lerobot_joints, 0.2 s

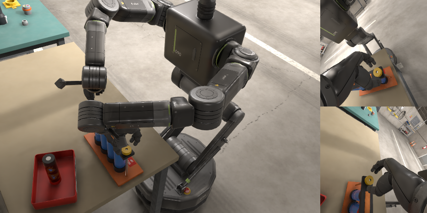R joints 113 -1 -119 67 115 -110 172, 485 -63 195, 1 -1 -100, -40 -92 1, 48, tips 12 15 124, 24 76 125, 7 78 125, -10 41 59, -22 39 54. L joints 102 23 -103 59 126 -113 -135, 494 184 194, 1 0 -100, 99 10 1, 49, tips 17 -15 124, 23 -80 125, 5 -79 125, -10 -41 59, -22 -41 53. Torso joints 271. Base. Camera 805 651 925, -49 -52 -69, -78 62 9
{"right_j1.pos": 113.0, "right_j2.pos": -1.1, "right_j3.pos": -119.3, "right_j4.pos": 66.7, "right_j5.pos": 115.2, "right_j6.pos": -109.6, "right_j7.pos": 171.7, "right_grip.pos": 49, "right_thumb_x.pos": 12.4, "right_thumb_y.pos": 14.8, "right_thumb_z.pos": 124.3, "right_index_x.pos": 23.8, "right_index_y.pos": 76.3, "right_index_z.pos": 125.4, "right_middle_x.pos": 6.8, "right_middle_y.pos": 78.3, "right_middle_z.pos": 125.4, "right_ring_x.pos": -10.1, "right_ring_y.pos": 40.6, "right_ring_z.pos": 59.2, "right_little_x.pos": -21.6, "right_little_y.pos": 39.3, "right_little_z.pos": 53.6, "left_j1.pos": 101.8, "left_j2.pos": 22.9, "left_j3.pos": -103.0, "left_j4.pos": 58.8, "left_j5.pos": 126.1, "left_j6.pos": -113.0, "left_j7.pos": -135.5, "left_grip.pos": 51, "left_thumb_x.pos": 17.0, "left_thumb_y.pos": -15.5, "left_thumb_z.pos": 123.8, "left_index_x.pos": 23.4, "left_index_y.pos": -79.7, "left_index_z.pos": 125.0, "left_middle_x.pos": 5.3, "left_middle_y.pos": -79.0, "left_middle_z.pos": 125.1, "left_ring_x.pos": -9.9, "left_ring_y.pos": -40.8, "left_ring_z.pos": 59.1, "left_little_x.pos": -22.1, "left_little_y.pos": -40.6, "left_little_z.pos": 53.1, "t1.pos": 271.0, "forward.pos": 0.0, "left.pos": 0.0, "turn_left.pos": 0.0}

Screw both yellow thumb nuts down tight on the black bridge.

{"right_j1.pos": 121.0, "right_j2.pos": 3.6, "right_j3.pos": -120.3, "right_j4.pos": 82.0, "right_j5.pos": 111.7, "right_j6.pos": -105.9, "right_j7.pos": 169.4, "right_grip.pos": 73, "right_thumb_x.pos": 14.6, "right_thumb_y.pos": 3.7, "right_thumb_z.pos": 124.3, "right_index_x.pos": 24.1, "right_index_y.pos": 89.1, "right_index_z.pos": 125.0, "right_middle_x.pos": 6.8, "right_middle_y.pos": 89.6, "right_middle_z.pos": 125.3, "right_ring_x.pos": -10.2, "right_ring_y.pos": 40.4, "right_ring_z.pos": 64.3, "right_little_x.pos": -21.0, "right_little_y.pos": 39.3, "right_little_z.pos": 56.6, "left_j1.pos": 109.0, "left_j2.pos": 32.9, "left_j3.pos": -104.3, "left_j4.pos": 75.7, "left_j5.pos": 126.3, "left_j6.pos": -102.2, "left_j7.pos": -125.9, "left_grip.pos": 73, "left_thumb_x.pos": 15.6, "left_thumb_y.pos": -4.1, "left_thumb_z.pos": 123.8, "left_index_x.pos": 23.4, "left_index_y.pos": -89.4, "left_index_z.pos": 124.9, "left_middle_x.pos": 6.3, "left_middle_y.pos": -88.7, "left_middle_z.pos": 125.0, "left_ring_x.pos": -9.9, "left_ring_y.pos": -40.6, "left_ring_z.pos": 62.3, "left_little_x.pos": -21.1, "left_little_y.pos": -39.8, "left_little_z.pos": 57.5, "t1.pos": 270.8, "forward.pos": 0.2, "left.pos": 0.1, "turn_left.pos": 0.0}
